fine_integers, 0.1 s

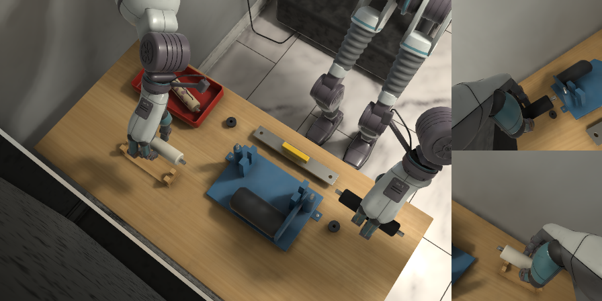R 740 -265 156, 2 1 -100, 100 -1 2, 28, tips 22 34 153, 30 82 154, 6 83 154. L 597 231 172, 0 0 -100, -100 1 0, 28, tips 21 -33 153, 30 -81 154, 6 -82 155. Base. Camera 948 181 1142, -27 -28 -92, -60 80 -7
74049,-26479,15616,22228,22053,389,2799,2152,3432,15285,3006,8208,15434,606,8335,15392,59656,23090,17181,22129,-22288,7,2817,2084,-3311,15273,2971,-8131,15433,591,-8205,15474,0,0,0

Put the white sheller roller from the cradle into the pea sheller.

71994,-21717,17416,22131,21978,463,1270,2356,5557,14675,2968,6711,15031,594,7615,15198,59662,23087,17278,22134,-22292,20,1336,2282,-5519,14667,2945,-6836,15036,653,-7440,15202,-1,0,1
